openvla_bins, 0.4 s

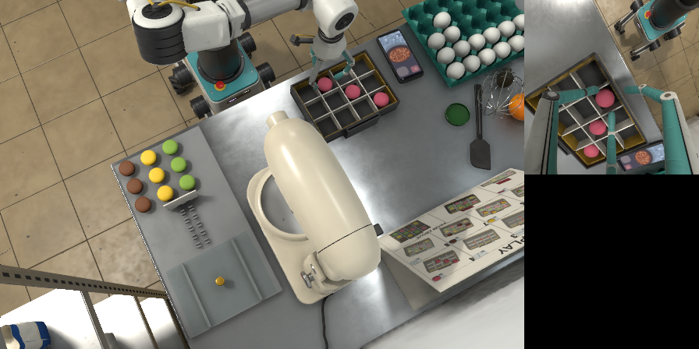R 165 -269 1259, 3 28 96, 54 -81 22, 58, tips 0 -35 199, 30 18 199, -32 18 200. Base. Camera 1189, -3 -28 -96

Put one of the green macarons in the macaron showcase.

120 124 104 128 128 126 84 128 128 128 128 128 128 129 128 128 128 128 128
